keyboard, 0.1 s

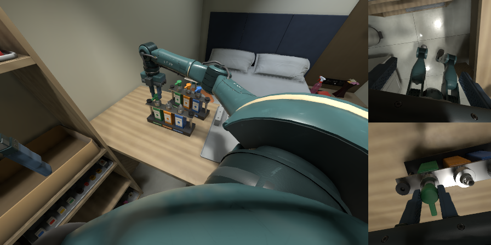R -145 357 558, -1 100 0, 91 1 -41, 28. L -295 214 55, 0 100 0, 71 0 71, 110. Base. Head -45 45. Camera 545, 0 71 71, 100 0 0

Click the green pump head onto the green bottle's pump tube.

R> z18
